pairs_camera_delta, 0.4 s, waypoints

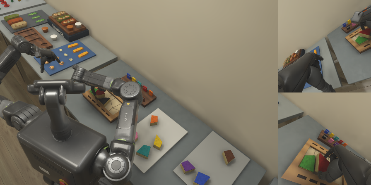R -237 -6 1238, -6 69 73, 79 -41 46, 30, tips 15 16 125, 15 75 125, 6 45 63, -10 42 56, -22 42 51. L -520 -156 1215, -6 69 72, -62 54 -57, 72, tips 15 12 123, 15 -106 124, 6 -43 74, -10 -40 66, -21 -39 60. Base. Camera 986, 6 -69 -73

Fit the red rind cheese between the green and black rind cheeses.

R: position x=-2 y=+12 z=+13 grip=-15 thumb thumb_x=+0 thumb_y=+11 thumb_z=-1 index index_x=+1 index_y=-10 index_z=-2 middle middle_x=+0 middle_y=-1 middle_z=+0 ring ring_x=+0 ring_y=+0 ring_z=+0 little little_x=+0 little_y=+0 little_z=+0 | L: position x=+0 y=+0 z=+0 grip=-1 thumb thumb_x=+0 thumb_y=+0 thumb_z=+0 index index_x=+0 index_y=+0 index_z=+0 middle middle_x=+0 middle_y=+0 middle_z=+1 ring ring_x=+0 ring_y=+0 ring_z=+0 little little_x=+0 little_y=+0 little_z=+0 | base forward=+0 left=+0 turn_left=+0.0
